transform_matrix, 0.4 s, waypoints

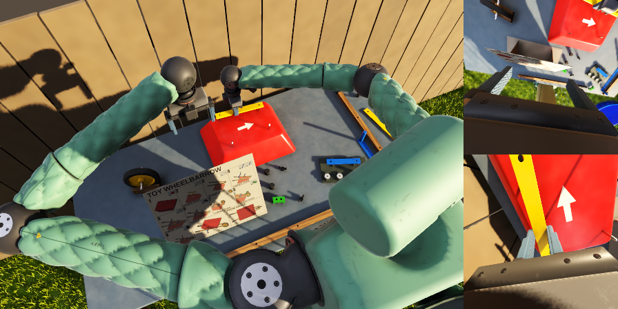R 845 43 162, 0 0 -100, -100 10 0, 25. L 591 250 507, 0 0 -100, 0 -100 0, 110. Base. Camera -5 283 1303, 49 -11 -87, -35 -93 -8
right matrix: -0.097 -0.995 0.001 0.845 -0.995 0.097 -0.002 0.043 0.002 -0.001 -1.000 0.162; gripper: 0.025
left matrix: 1.000 0.000 -0.002 0.591 0.000 -1.000 0.000 0.250 -0.002 0.000 -1.000 0.507; gripper: 0.110
base: 0.000 0.000 0.000

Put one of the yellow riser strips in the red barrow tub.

right matrix: -0.097 -0.995 0.001 0.845 -0.995 0.097 -0.002 0.044 0.002 -0.002 -1.000 0.136; gripper: 0.000
left matrix: 1.000 0.000 -0.001 0.591 0.000 -1.000 0.001 0.250 -0.001 -0.001 -1.000 0.507
